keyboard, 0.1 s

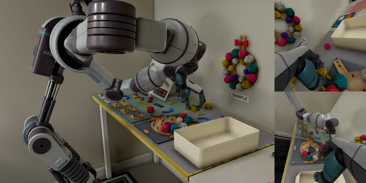R 182 360 1090, -1 100 0, 6 0 100, 49, tips 21 23 153, 33 93 154, 9 93 154. L 294 525 1375, 0 100 0, -99 0 12, 24, tips 22 -37 152, 33 -82 154, 9 -82 153. Base. Camera 620, -1 29 96, 100 5 0

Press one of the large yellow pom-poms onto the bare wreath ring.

R> x1 L> a18 s9 q4 x15
